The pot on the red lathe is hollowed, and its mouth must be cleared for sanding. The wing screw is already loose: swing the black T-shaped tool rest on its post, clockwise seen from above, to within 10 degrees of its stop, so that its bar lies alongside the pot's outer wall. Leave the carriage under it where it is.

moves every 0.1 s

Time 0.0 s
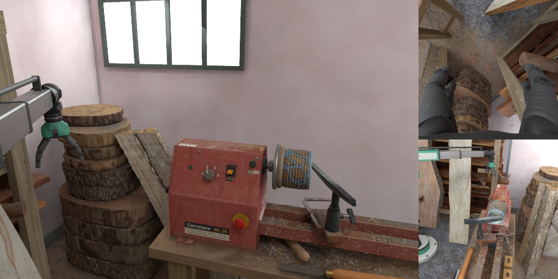C517 R361607529500600500411500454126t518426647i518574647m482574647r482426647e367545505

hold
R506500495
R516500488
R528500479500501500500
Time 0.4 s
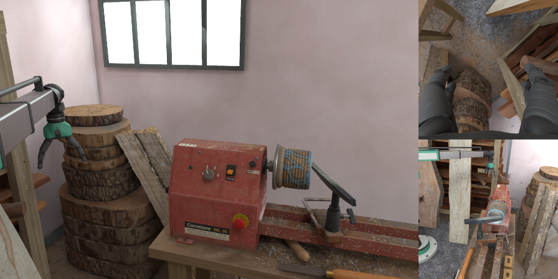C517 R366607525500600500411500454126t518426647i518574647m482574647r482426647e370545502

R538500471
R543500467500501500500
R545500467500502500500
R544500469500502500500
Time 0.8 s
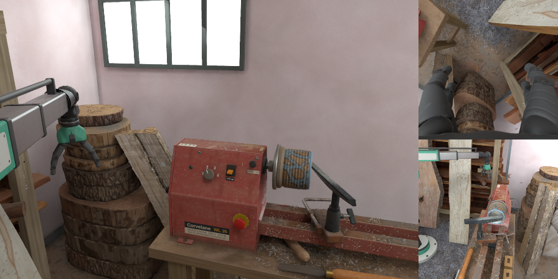C517 R385607511500600500410500456126t518426647i518574647m482574647r482426647e386545488

R544500469
R544500469500501499500
R545500468500502499500
R545500469499502500500
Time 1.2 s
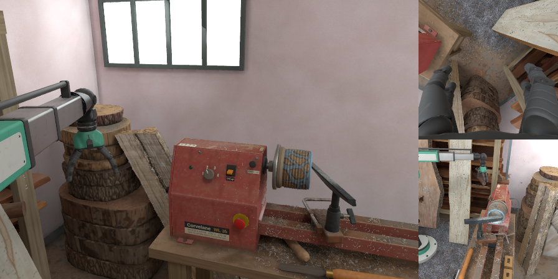C517 R405607498500600500409500458126t518426647i518574647m482574647r482426647e403545474

R545500469
R545500470500501500500
R545500470500502499500
R545500470500502499500
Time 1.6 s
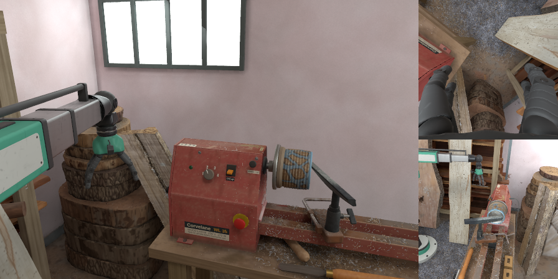C517 R425607484500600500408500460126t518426647i518574647m482574647r482426647e421545461

R546500471
R546500471500502500500
R546500472
R547500472500502499500
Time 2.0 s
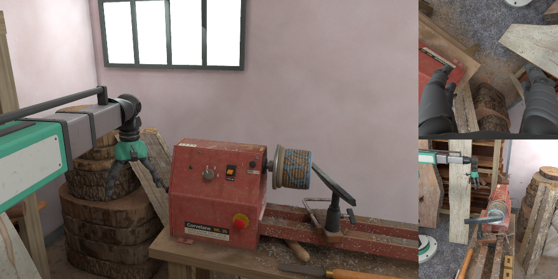C517 R445607472499600500407500463126t518426647i518574647m482574647r482426647e438545448

R547500472499502499500
R546500472
R547500473500502500500
R548500473
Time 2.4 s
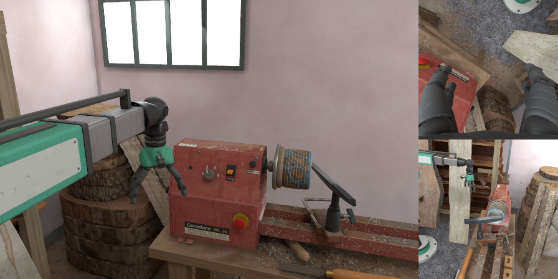C517 R466607459499600500406499465126t518426647i518574647m482574647r482426647e456545437

R548500474500502499500
R548500475
R548500475500502499500
R549500476
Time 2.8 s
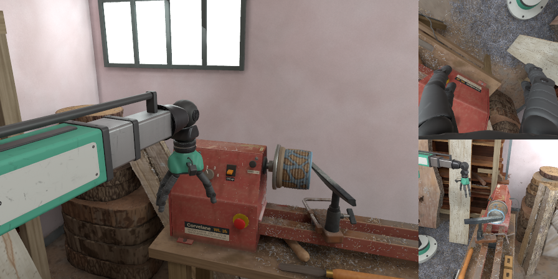C517 R487607448500600501405500468126t518426647i518574647m482574647r482426647e473545427

R549500477499502500500
R550500477499503500500
R550500478
R550500479500502499500
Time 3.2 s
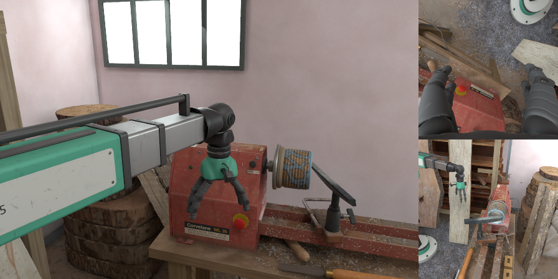C517 R509607438499600500404499471126t518426647i518574647m482574647r482426647e492545419

R550500479500502499500
R550500480500502499500
R551500482500502499500
R552500483499503500500
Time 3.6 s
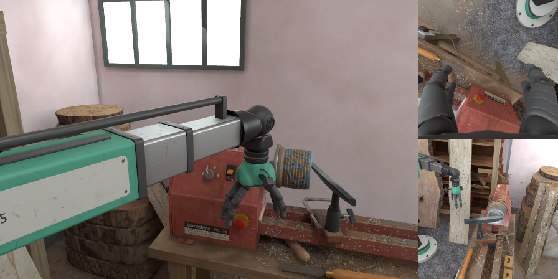C517 R532607430500600500403500474126t518426647i518574647m482574647r482426647e512545412

R552500484499503500500
R552500486500502499500
R552500487500502499500
R553500488500503500500
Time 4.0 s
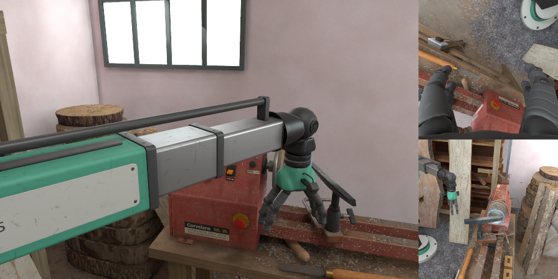C517 R555607424500600500403500478126t518426647i518574647m482574647r482426647e533545408

R554500490500503500500
R554500492500503499500
R554500495499503499500
R554500497499503500500
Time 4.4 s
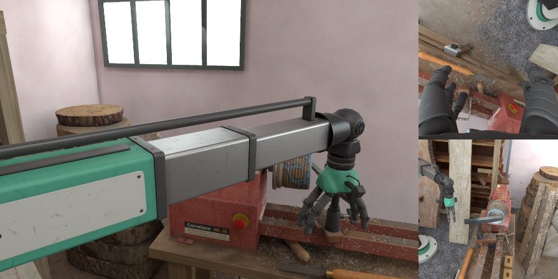C517 R579607421500600500402500482126t518426647i518574647m482574647r482426647e556545407

R555500499500503500500
R551500502500503499500
R544500504500503499500
R535500504
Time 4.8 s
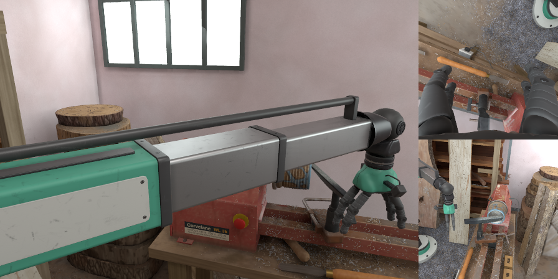C517 R600607422500600500401500487126t518426647i518574647m482574647r482426647e577545408

R527500504500501500500
R517500503500501500500
hold
hold
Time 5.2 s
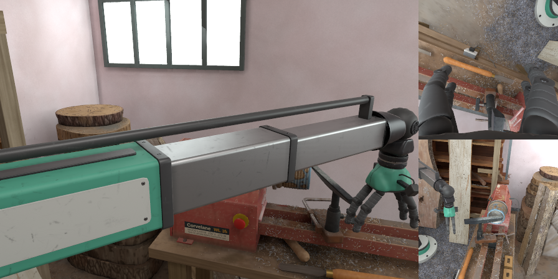C517 R606607423500600500401500488126t518426647i518574647m482574647r482426647e585545410

hold
R502500501500501500500
R509500504500504500500
R518500507500507500500
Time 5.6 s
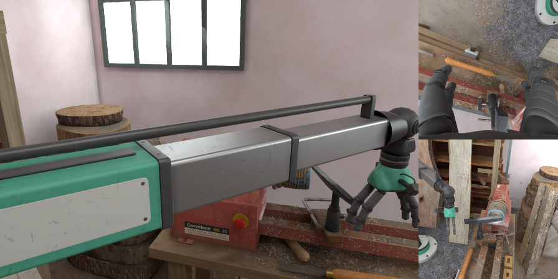C517 R609607424500600500400500492126t518426647i518574647m482574647r482426647e586545411

R527500511500511500500
R532500515500514500500
R532500518500514500500
R529500520500515500500
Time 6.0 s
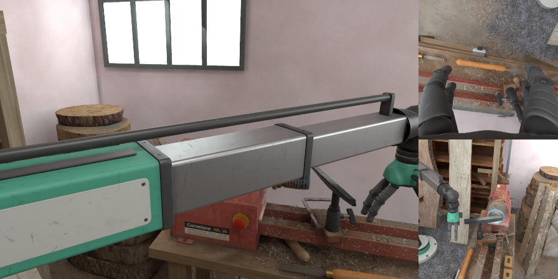C517 R622607431499600500401499512126t518426647i518574647m482574647r482426647e599545417

R525500521500515499500
R521500523500515499500
R513500524500514500500
R505500524500513500500
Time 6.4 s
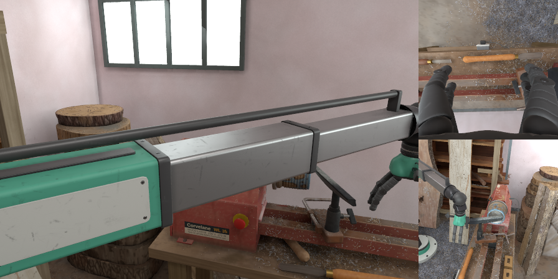C517 R629607441500600500406500533126t518426647i518574647m482574647r482426647e608545427

R494500518500514500500
R485500511500515500500
R480500503501515500500
R479500496501514500500
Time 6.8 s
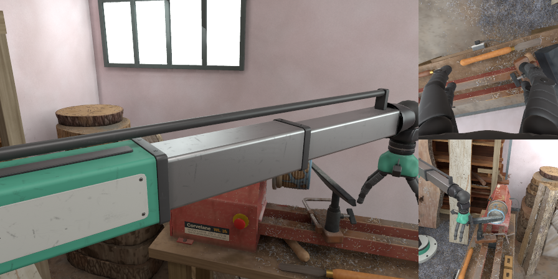C517 R623607445500600500416500554126t518426647i518574647m482574647r482426647e604545431

R480500491500514500500
R482500490500515500500
R481500490500515500500
R479500491500515500500
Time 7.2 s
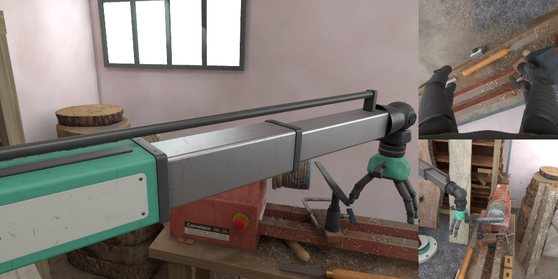C517 R615607440500600500430500571126t518426647i518573647m482574647r482426647e595545427

R478500493500515500500
R477500494500514500500i500502499
R476500496500514500500
R475500499500515500500
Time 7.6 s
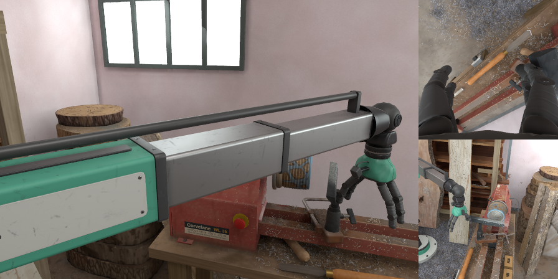C517 R604607438501600500448500585126t518426647i518573647m482574647r482426647e585545424

R475500502500515501500
R475500503500514501500
R476500505500514500500
R477500506500515500500i500502499
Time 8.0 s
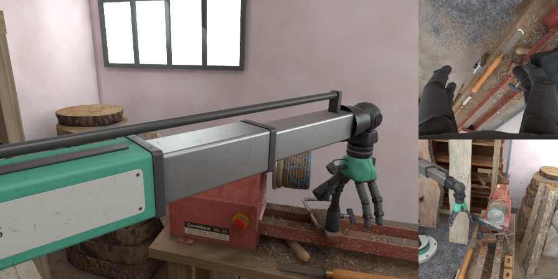C517 R594607440500600500468500595126t518426647i518573647m482574647r482426647e575545424

R478500508500515500500
R479500510500514500500i500503499
R480500512500514500500
R482500513500515501500
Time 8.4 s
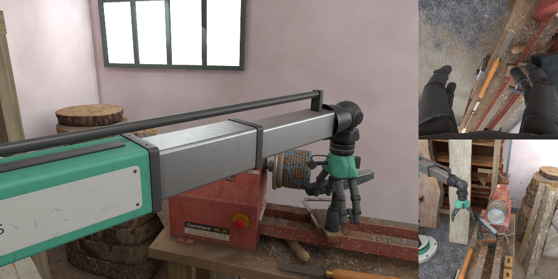C517 R585607444500600500491500600126t518426647i518575646m482574647r482426647e566545428

R483500514500515501500i500502500
R484500516500515500500
R486500517500515500500i500501500
R487500518500514500500
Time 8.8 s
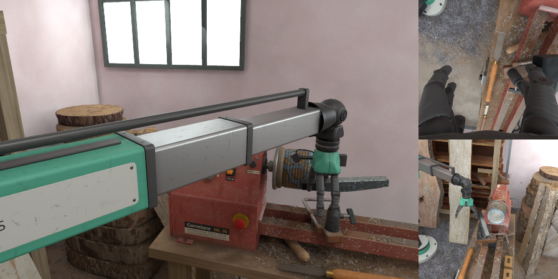C517 R578607451500600500514500599126t518426647i518575647m482574647r482426647e560545434

R490500516500513500500
R493500514500511500500
R495500511500508500500i500501499
R497500508500506500500
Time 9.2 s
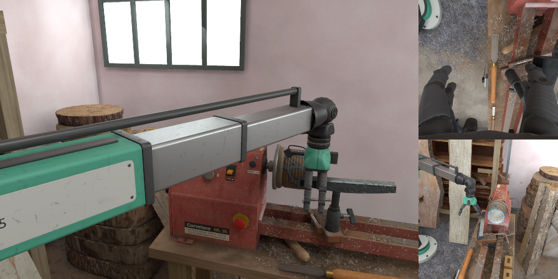C517 R575607457500600500529500596126t518426647i518574647m482574647r482426647e556545440

R498500504500504500500
Ri500501499
hold
hold
R496500487
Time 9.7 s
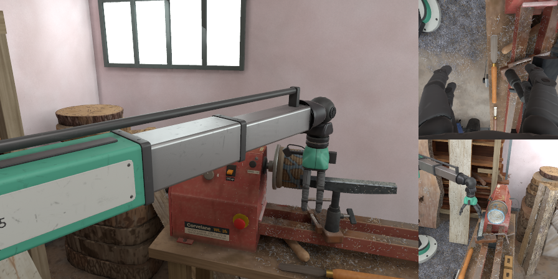C517 R574607457500600500531500595126t518426647i518574646m482574647r482426647e556545441

R492500472i500500501
R488499459
R485500452
R484500449i500499500
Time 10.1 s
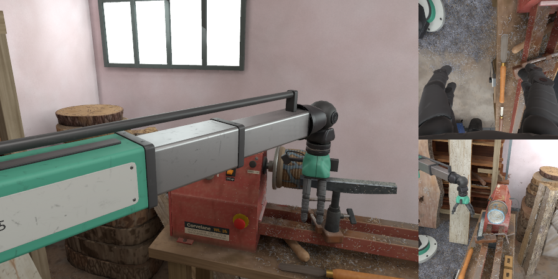C517 R570607441500600500531500595126t518426647i518575647m482574647r482426647e550545425

R485500449
R487500458
R491500469
R495500485
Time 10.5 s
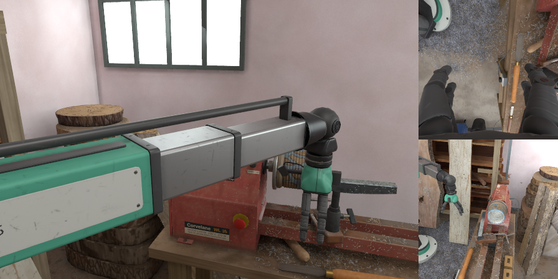C517 R564607423500600500531500595126t518426647i518574647m482574647r482426647e544545407

R499500496
hold
hold
R500500500
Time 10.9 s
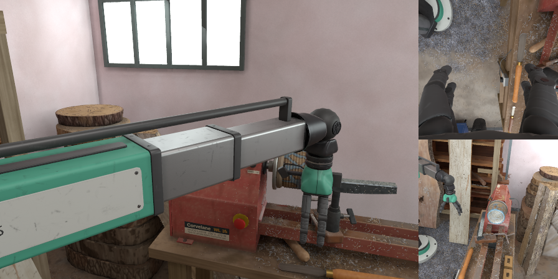C517 R564607422500600500531500595126t518426647i518574647m482574647r482426647e544545407

hold
hold
hold
hold
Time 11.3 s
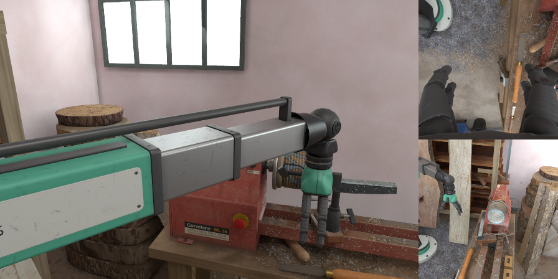C517 R564607422500600500531500595126t518426647i518574647m482574647r482426647e544545407

hold
hold
hold
hold
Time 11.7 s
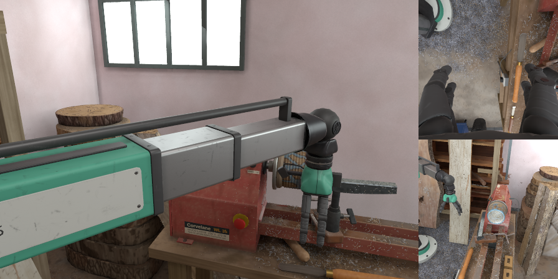C517 R564607422500600500531500595126t518426647i518574647m482574647r482426647e544545407

done
